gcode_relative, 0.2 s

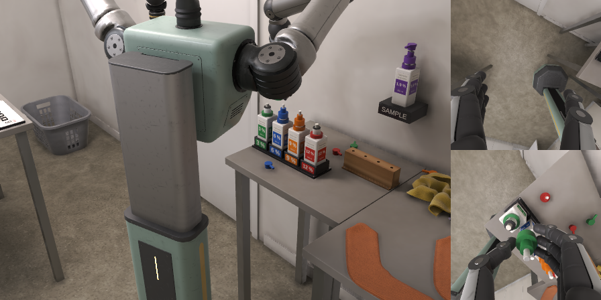R 517 -27 1069, -1 0 -100, 60 -80 -1, 31, tips 0 -24 145, 23 21 146, 0 25 147, -23 20 146. L 442 428 1157, 0 0 -100, 0 -100 0, 126, tips 0 76 145, 23 -74 147, 0 -74 147, -23 -74 147. Base. Camera -917 -717 1720, 74 47 -48, 53 -85 -3

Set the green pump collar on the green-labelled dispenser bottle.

T1 G91 G1 X-7.1 Y24.0 Z-8.0 A-0.3 B-0.2 C8.9 S15.9
T1 M100 (thumb) 0.0 1.7 -0.2
T1 M100 (middle) 0.0 -1.8 -0.2
